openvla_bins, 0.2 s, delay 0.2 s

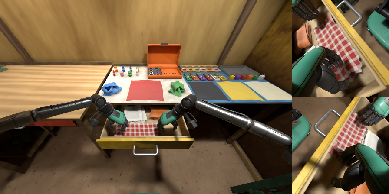R 131 187 562, 20 73 65, -98 15 14, 46, tips 15 16 125, 21 77 125, 4 77 125, -13 78 122, -28 80 109. L -171 187 578, -27 72 64, -96 -20 -18, 42, tips 15 -18 124, 21 -76 125, 4 -76 125, -12 -76 121, -28 -78 109. Base. Head 0 32. Camera 1260, 0 -75 -66

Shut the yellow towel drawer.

128 128 128 128 128 128 123 128 128 128 128 128 128 128 128 128 128 128 128 128 128 128 127 119 119 128 128 128 113 128 128 128 128 128 128 128 128 128 128 128 128 128 128 128 128 128 128 128 128
